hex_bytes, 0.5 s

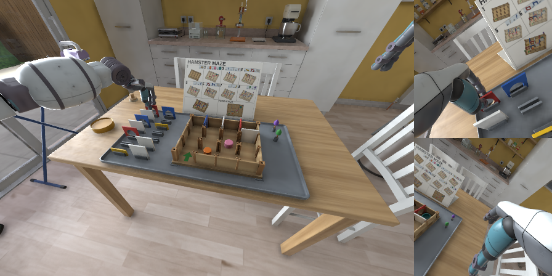R 449 108 345, 0 100 0, 21 0 98, 119, tips 21 -14 152, 30 130 154, 6 130 155. L -310 400 709, 1 100 4, -20 4 -98, 0, tips 21 -47 152, 29 -67 154, 5 -67 154. Base. Head 12 42. Camera 476, 0 67 74, 100 0 0

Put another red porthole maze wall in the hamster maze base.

8008008008008008000008008008008008008008008008008227F6545800800800FFF800800800800800800800800800800800800800800
